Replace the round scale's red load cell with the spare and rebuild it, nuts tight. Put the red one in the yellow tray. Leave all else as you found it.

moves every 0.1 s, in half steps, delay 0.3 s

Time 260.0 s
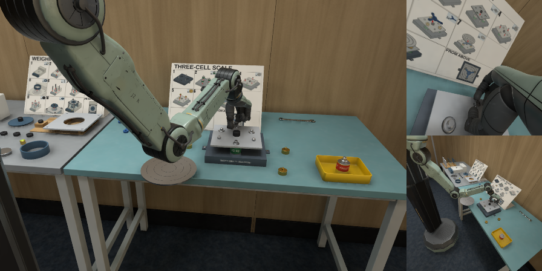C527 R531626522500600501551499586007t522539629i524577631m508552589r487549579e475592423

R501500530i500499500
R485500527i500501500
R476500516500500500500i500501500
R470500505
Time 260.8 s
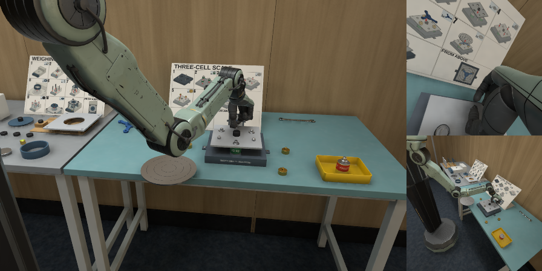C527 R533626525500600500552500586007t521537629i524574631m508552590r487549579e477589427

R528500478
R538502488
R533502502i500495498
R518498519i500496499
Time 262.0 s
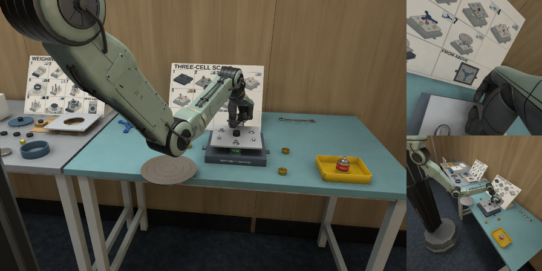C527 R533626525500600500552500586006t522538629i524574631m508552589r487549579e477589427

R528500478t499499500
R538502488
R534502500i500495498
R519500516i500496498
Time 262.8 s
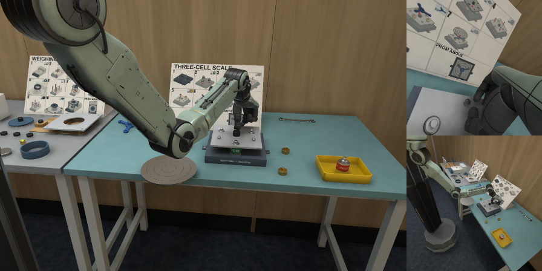C527 R538626523500600500552500586005t522539628i524573630m508552589r487549579e479589425

R469500497t505504499
R479502485t504504499
R496502474t501501500
R517500472
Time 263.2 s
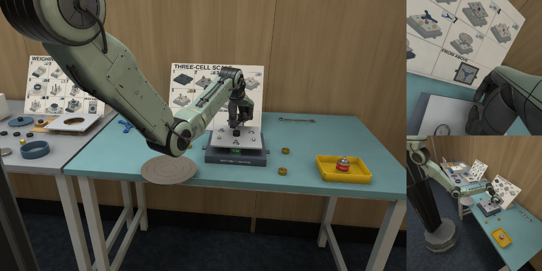C527 R533626525500600500552500586007t521537629i524574631m508552589r487549579e477589426

R528500478t499499500
R538502488i499497499
R535502502i500495498
R519500516i500496498
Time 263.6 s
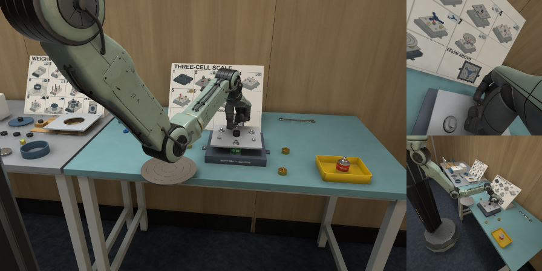C527 R532626522500600500551499586007t523539629i524578632m508552590r487549579e475592423

R498500529i500499499
R481500529
R475498518i500501500
R470500505
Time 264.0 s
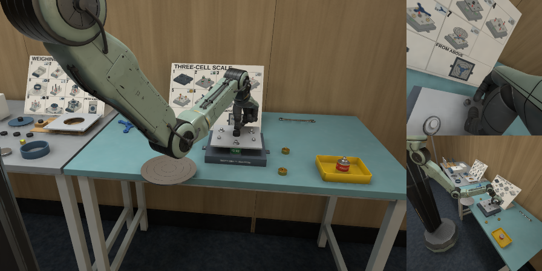C527 R538627522500600500552500586005t523539628i524574631m508552589r487549579e479589425

R469500497t505504499
R481502484
R496500474t501501500
R515500473t500499500
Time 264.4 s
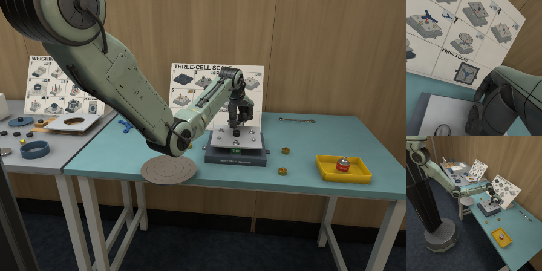C527 R534626525500600500552500586008t520536629i524574630m508552589r487549579e477589426

R528500478t499499500i500499500
R538502488
R534502500i500494499
R520500518i500496499
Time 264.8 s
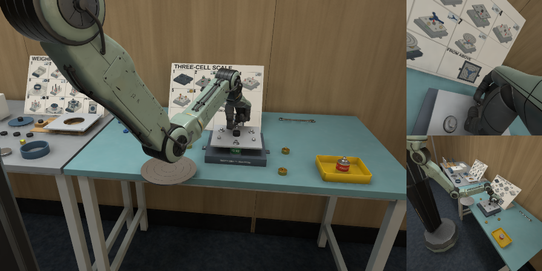C527 R531626522500600501551499586007t523539629i524578631m508552590r487549579e475592423

R499500530i500499500
R483500528i500501500
R474500516
R470500505
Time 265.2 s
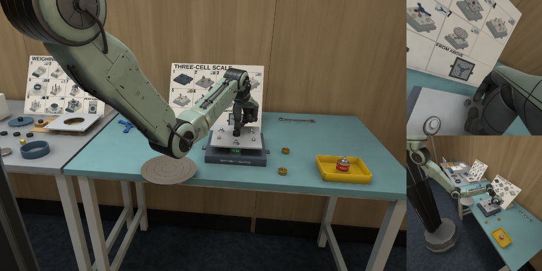C527 R538627523500600500552500586005t522538629i524573630m508552589r487549579e479589425

R469500497t505504499
R481502484t504504499
R496502474t501501500
R515500473
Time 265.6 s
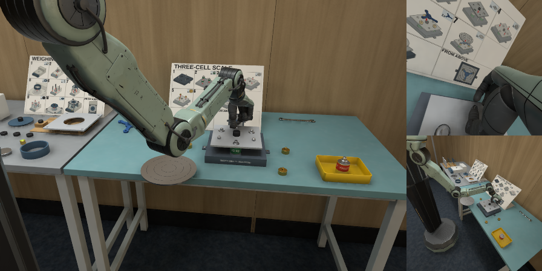C527 R534626525500600500552500586008t520536629i524574631m508552590r487549579e477589426

R528500478t499499500
R538502488i499497499
R530502501i500494498
R506498510
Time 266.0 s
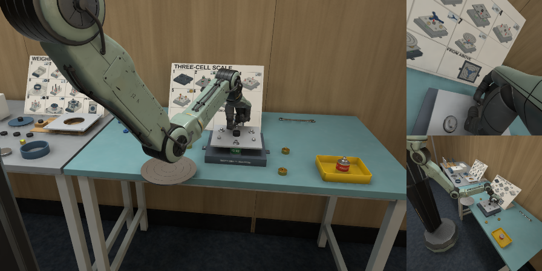C527 R532626522500600500551499586007t523539629i524578632m508552590r487549579e475592423

R480498516i500499499
R481500512i500501500
R493500505
hold
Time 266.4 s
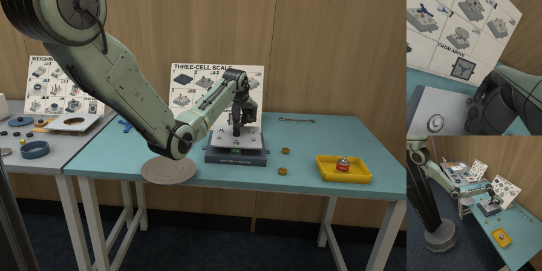C527 R536627522500600500552500586005t523539628i524573630m508552589r487549579e478590424

hold
R490500508
R479498512
R484498498
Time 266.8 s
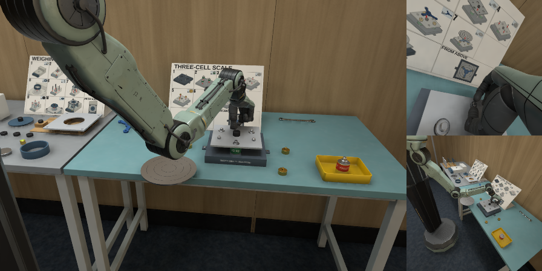C527 R535627523500600500552500586005t522539628i524574630m508552590r487549579e477590425

R498500479
R513502473
R524502480i500499500
R531502490i500496499
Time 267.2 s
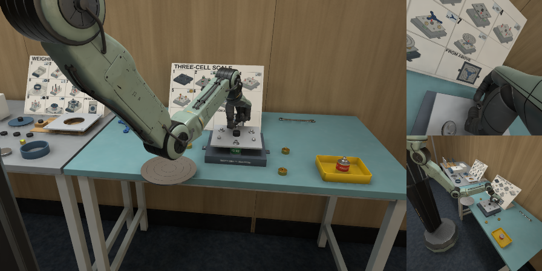C527 R532626523500600500552500586005t522539628i524574630m508552590r487549579e476591425

R526502505i500495499
R516500520
R504500528i500499500
R489500526i500501500
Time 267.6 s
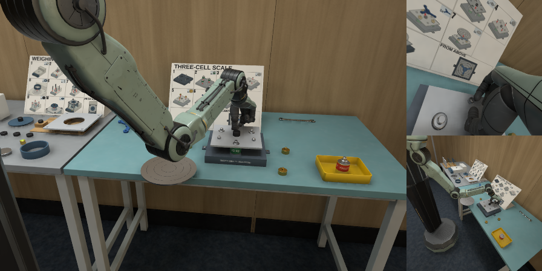C527 R536627521500600500552500586006t522539628i524575631m508552590r487549579e477591423

R475500518i500501500
R469500508
R465500499t506504499
R476502488t506504499
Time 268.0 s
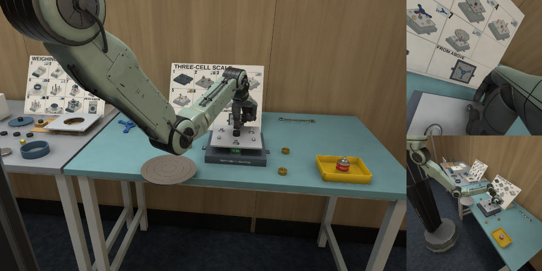C527 R538627525500600499552501586008t519536629i524574631m508552589r487549579e479588427

R494502474t502502499
R515498473t499500500
R526500479t498499500
R536502488
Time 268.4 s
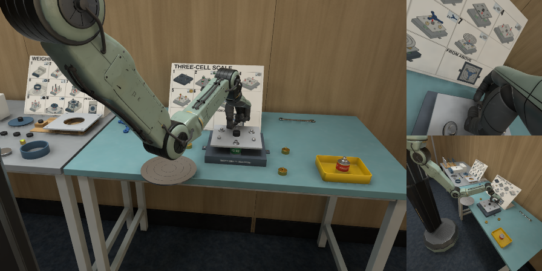C527 R531627524500600500552500586004t524540629i524574631m508552590r487549579e475591425

R531502503i500495498
R518498519i500497499
R500498528i500499500
R485500527
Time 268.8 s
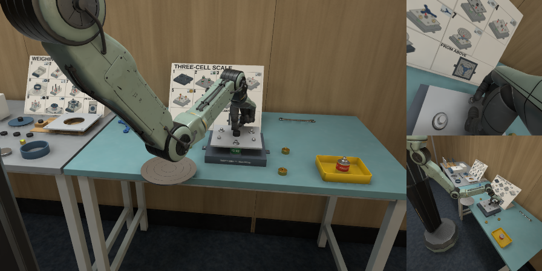C527 R536627521500600500552500586006t522539628i524576631m508552590r487549579e477591423

R475500518i500501500
R469500508t504503499
R466500500t507504499
R478502487
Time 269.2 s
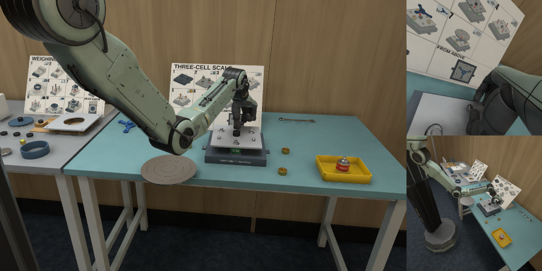C527 R537627525500600499552501586008t517536629i524574631m508552589r487549579e479588427

R496502474
R515498473t499500500
R526500479
R534502489t499499500i500496499
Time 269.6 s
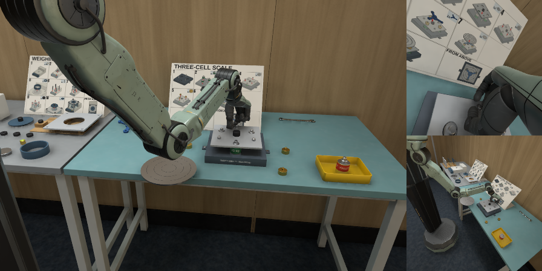C527 R531627524500600500552500586005t523539629i524574630m508552590r487549579e475591425

R529500504
R518498519
R503500529
R485500527i500501500
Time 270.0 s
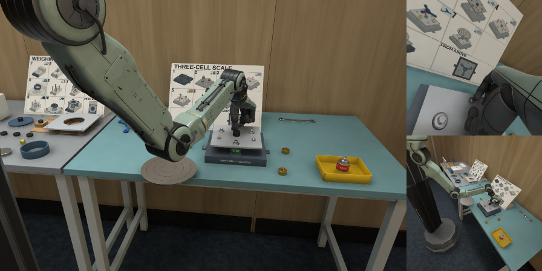C527 R536627521500600500552500586005t523539629i524575630m508552590r487549579e477591423

R475500518
R469500508
R465500499t506504498
R476500488
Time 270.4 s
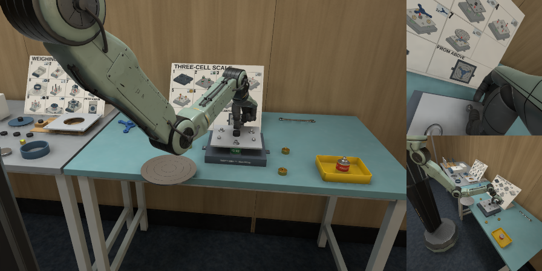C527 R537627525500600499552501586008t518536630i524574630m508552590r487549579e479588427

R496502474t501502499
R515500473t499500500
R526500479t499499501
R534502489i499496500
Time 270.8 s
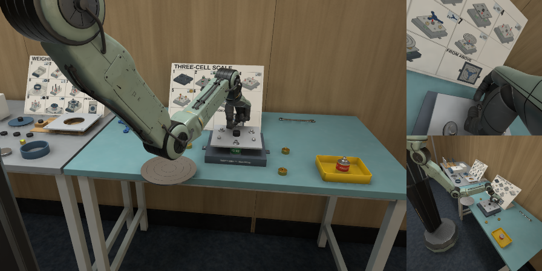C527 R531627524500600500552500586005t524539628i524575630m508552590r487549579e475591425

R529500504i500495499
R518498519
R501500530i500499500
R485500527i500501500
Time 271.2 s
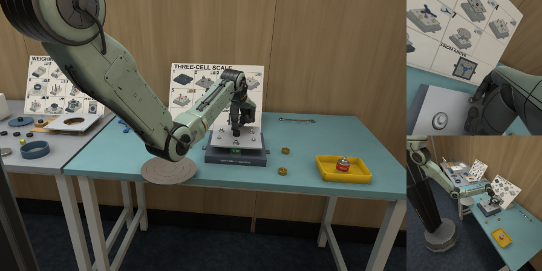C527 R536627521500600500552500586006t523539629i524575631m508552590r487549579e477591423

R477500518
R469498508t504504499
R466500500t506504498
R478502487t505505498
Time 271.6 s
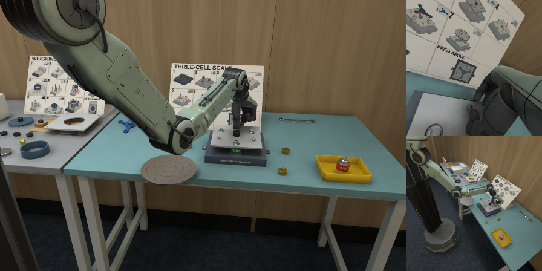C527 R537627525500600499552501586008t519536630i524574631m508552589r487549579e479588427

R496502474t501501499
R514498471t499500500
R526500479
R534502489t499499501i500496499
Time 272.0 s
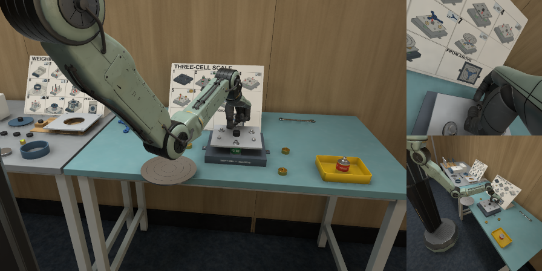C527 R531627524500600500552500586004t524540628i524574631m508552590r487549579e476591425

R527500504i500495499
R516498520
R503500529i500499500
R487500527i500501500
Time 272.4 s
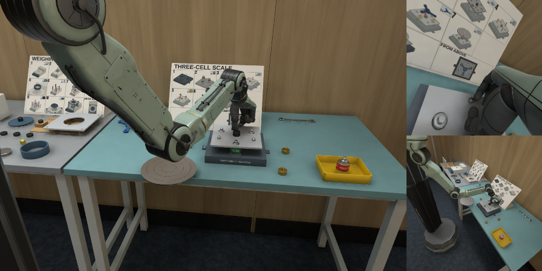C527 R537627521500600500552500586005t523539629i524575631m508552590r487549579e477591423

R475500518
R469500508t504504499
R468500500t506504498
R490500491t505505498
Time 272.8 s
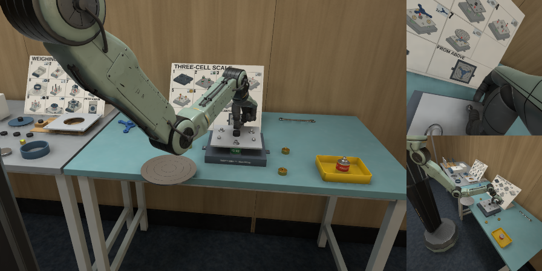C527 R537627525500600499552501586008t518536630i524574631m508552590r487549579e479588427

R514502486t501502499
R519500488t499500500
hold
hold
